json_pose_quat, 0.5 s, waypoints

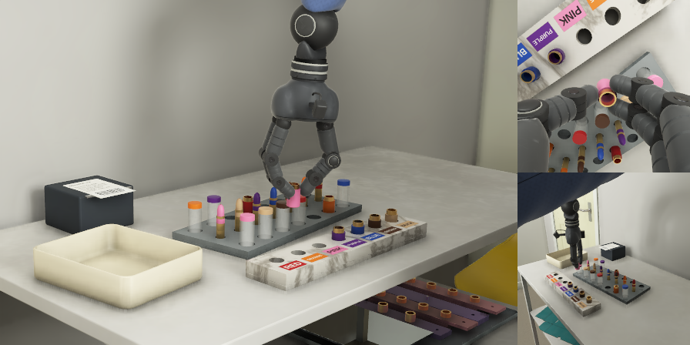R 683 25 115, 6 4 -100, 77 64 8, 11, tips 0 -17 176, 15 16 177, -15 17 177. Camera 67 1276 472, 47 -85 -24, -87 -49 2
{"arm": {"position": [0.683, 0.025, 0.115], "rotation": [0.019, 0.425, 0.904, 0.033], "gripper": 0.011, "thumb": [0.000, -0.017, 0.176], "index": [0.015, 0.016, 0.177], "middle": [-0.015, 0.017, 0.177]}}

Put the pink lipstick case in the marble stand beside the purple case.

{"arm": {"position": [0.624, 0.049, 0.075], "rotation": [0.013, 0.372, 0.928, 0.033], "gripper": 0.000, "thumb": [0.000, -0.010, 0.174], "index": [0.015, 0.010, 0.175], "middle": [-0.015, 0.009, 0.174]}}
